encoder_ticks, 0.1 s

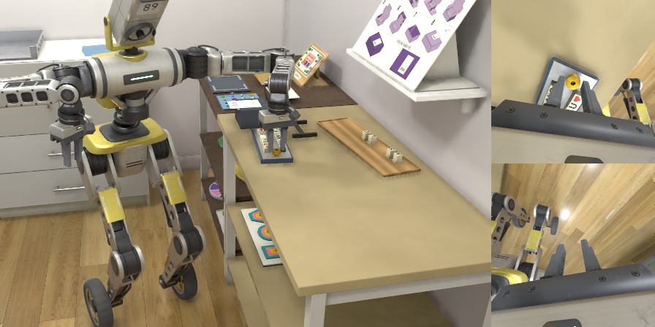R joints 114 77 -101 136 -73 101 -148, 270 -282 103, -12 -6 -99, 47 -88 0, 30. L joints 84 71 -81 112 -91 93 -151, 397 322 51, 0 0 -100, -21 -98 0, 30. Torso joints 298. Base. Camera 1723 -636 792, -76 48 -44, 53 85 1
3341,2919,899,3597,1213,3195,361,30,3004,2853,1122,3322,1016,3108,326,30,298,0,0,2048

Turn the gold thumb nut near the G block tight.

3341,2920,899,3597,1213,3195,361,30,2997,2852,1135,3324,1015,3115,635,40,298,0,0,2048
